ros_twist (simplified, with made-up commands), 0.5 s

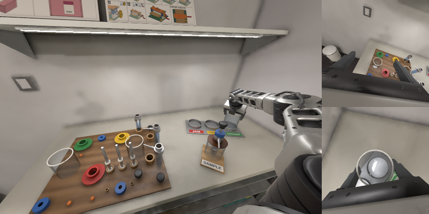R 353 -801 969, 9 -51 -85, -99 -17 0, 87. L 451 247 1309, 82 -17 -54, -20 -98 1, 110. Base. Head -34 29. Camera 116 -51 1370, 73 -49 -48, -55 -83 0

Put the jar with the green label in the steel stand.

right_twist: {linear: {x: 0.000, y: -0.001, z: -0.041}, angular: {x: 0.00, y: 0.00, z: 0.00}}
right_gripper: {position: 0.081}
left_twist: {linear: {x: 0.000, y: 0.000, z: 0.000}, angular: {x: 0.00, y: 0.00, z: 0.00}}
left_gripper: {position: 0.110}
cmd_vel: {linear: {x: 0.000, y: 0.000}, angular: {z: 0.000}}
head: {pan: 0.00, tilt: 0.00}
